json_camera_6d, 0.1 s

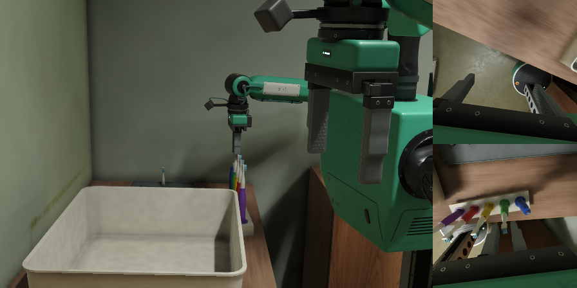R 64 19 1652, -2 97 23, -10 -23 97, 22. L 131 12 543, -2 97 23, -23 -23 95, 110. Base. Camera 606, 2 -97 -23
{"right": {"position": [0.064, 0.019, 1.652], "rotation": [-0.995, -0.001, -0.100, -0.097, -0.228, 0.969], "gripper": 0.022}, "left": {"position": [0.131, 0.012, 0.543], "rotation": [-0.972, 0.033, -0.232, -0.233, -0.228, 0.945], "gripper": 0.110}, "base": [0.000, 0.000, 0.000]}

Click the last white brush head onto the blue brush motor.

{"right": {"position": [0.051, 0.000, 1.661], "rotation": [-0.991, 0.024, -0.130, -0.132, -0.235, 0.963], "gripper": 0.022}, "left": {"position": [0.132, 0.012, 0.543], "rotation": [-0.972, 0.034, -0.232, -0.233, -0.227, 0.945], "gripper": 0.110}, "base": [0.000, 0.000, 0.000]}
